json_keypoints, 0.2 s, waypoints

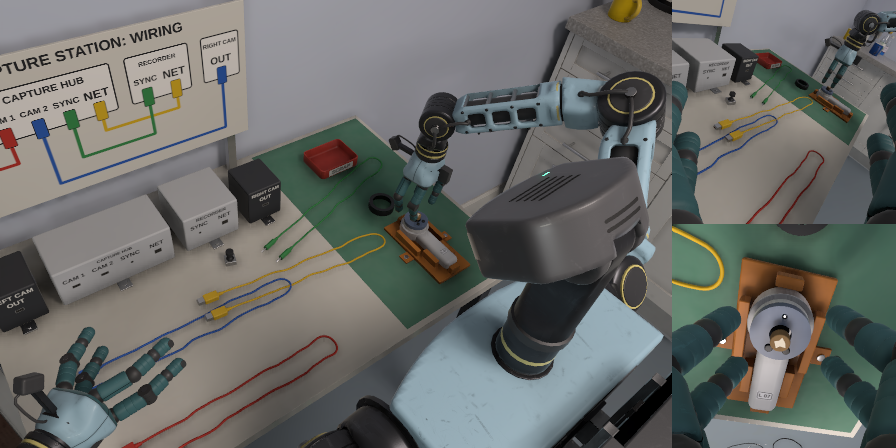R 465 -303 89, 1 0 -100, 20 -98 0, 51, tips 19 -34 131, 19 33 131, -19 33 131, -19 -33 131. L 372 333 246, 51 -86 -7, -78 -49 39, 112, tips 19 66 131, 19 -66 131, -19 -66 131, -19 66 131. Base. Camera -46 394 897, 50 -47 -73, -61 -79 8
{"right": {"points": [463.7, -302.9, 209.3, 458.0, -268.6, 89.2, 472.1, -337.7, 89.5], "thumb": [18.6, -33.6, 131.4], "index": [18.6, 33.2, 131.4], "middle": [-18.6, 33.2, 130.8], "ring": [-18.6, -33.0, 131.2]}, "left": {"points": [311.3, 435.8, 254.3, 320.6, 300.3, 271.3, 423.4, 365.0, 220.4], "thumb": [18.6, 66.1, 131.0], "index": [18.6, -66.1, 131.0], "middle": [-18.6, -66.1, 131.0], "ring": [-18.6, 66.2, 131.0]}, "base": [0.0, 0.0, 0.000]}

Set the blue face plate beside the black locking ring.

{"right": {"points": [453.3, -303.1, 206.9, 450.1, -267.7, 87.0, 456.3, -337.9, 86.8], "thumb": [18.6, -33.8, 130.9], "index": [18.6, 33.1, 131.5], "middle": [-18.6, 33.5, 130.8], "ring": [-18.6, -33.1, 131.6]}, "left": {"points": [311.4, 436.0, 254.2, 320.8, 300.5, 271.2, 423.6, 365.3, 220.3]}, "base": [0.2, 0.1, 0.000]}
